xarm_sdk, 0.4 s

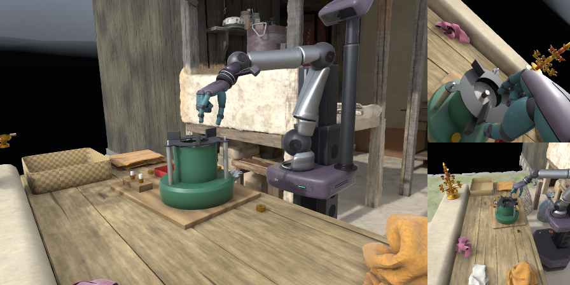R 500 -26 244, 21 0 -98, 98 4 21, 38, tips 15 10 124, 15 83 126, 6 43 74, -10 40 66, -21 39 60. Base. Camera 1095 676 347, -64 -74 -19, -75 66 -4
arm.set_servo_cartesian([500.2, -26.1, 243.6, 167.8, 0.4, 92.4])
arm.set_gripper_position(339)
arm.move_thumb(14.9, 10.1, 124.4)
arm.move_index(15.3, 83.4, 125.7)
arm.move_middle(5.9, 43.4, 73.7)
arm.move_ring(-9.6, 40.2, 65.9)
arm.move_little(-21.0, 39.2, 59.6)
base.move(0.0, 0.0, 0.0)

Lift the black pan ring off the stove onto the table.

arm.set_servo_cartesian([500.7, -23.0, 241.7, 167.7, 0.2, 92.3])
arm.set_gripper_position(337)
arm.move_thumb(15.0, 9.6, 124.3)
arm.move_index(15.4, 83.6, 125.7)
arm.move_middle(5.8, 43.4, 73.8)
arm.move_ring(-9.6, 40.2, 65.7)
arm.move_little(-21.6, 39.2, 59.0)
base.move(-0.1, 0.0, 0.0)
